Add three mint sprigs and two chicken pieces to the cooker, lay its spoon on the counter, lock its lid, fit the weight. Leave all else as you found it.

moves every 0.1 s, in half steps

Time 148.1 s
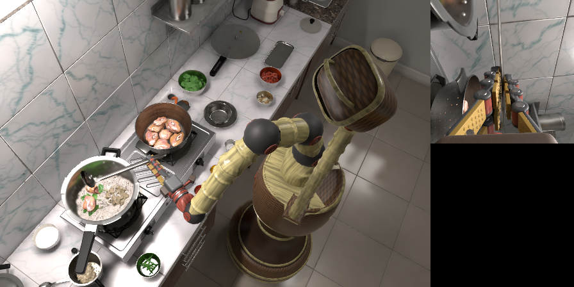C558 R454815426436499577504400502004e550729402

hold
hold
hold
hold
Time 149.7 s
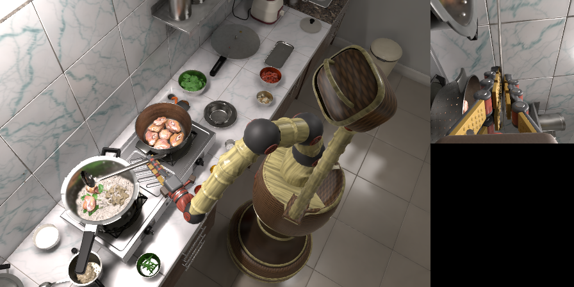C558 R454815426436499577504400502004e550729402

hold
hold
hold
hold
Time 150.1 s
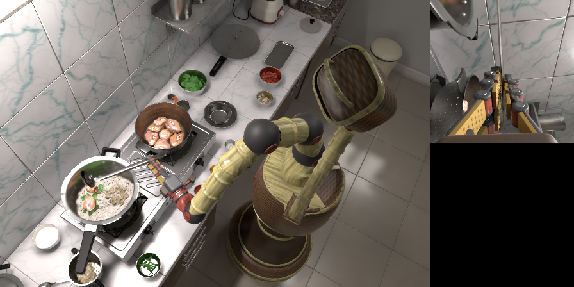C558 R454815426436499577504400502004e550729402

hold
hold
hold
hold
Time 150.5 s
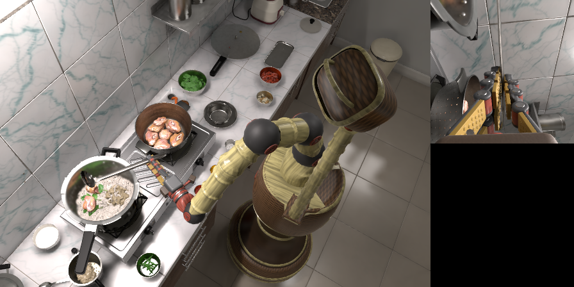C558 R454815426436499577504400502004e550729402

hold
hold
hold
hold
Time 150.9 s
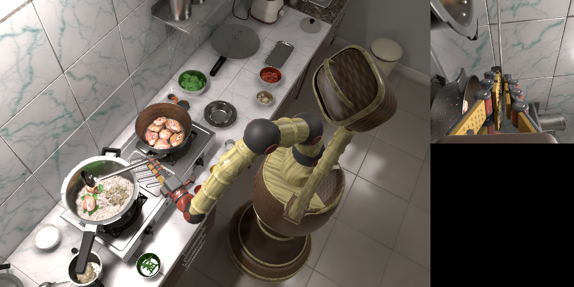C558 R454815426436499577504400502004e550729402

hold
hold
hold
hold
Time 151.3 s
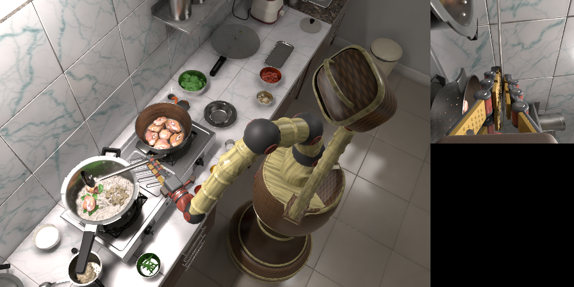C558 R454815426436499577504400502004e550729402

hold
hold
hold
hold
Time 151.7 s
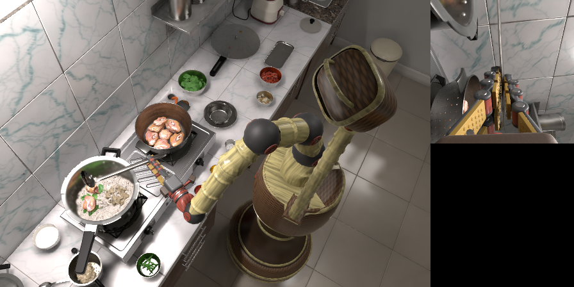C558 R454815426436499577504400502004e550729402

hold
R526502530492510503500
R552510563485522506500
R575516589480532509500
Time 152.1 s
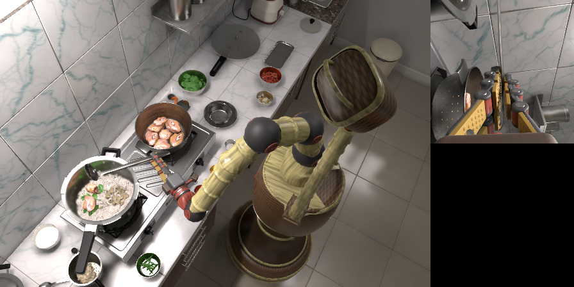C558 R459817432442502581506400507004e551728404

R587520602475538510500
R593524610475540510500
R593524610475540510500
R595526609475540510500
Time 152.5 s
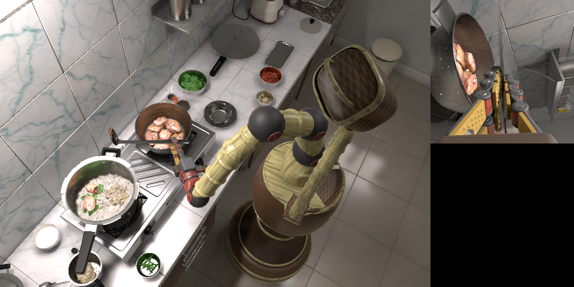C558 R475821451462512592516403519004e554724412

R595526609473542510500
R595530609473542510500
R594530608475542510500
R594532608475540510500
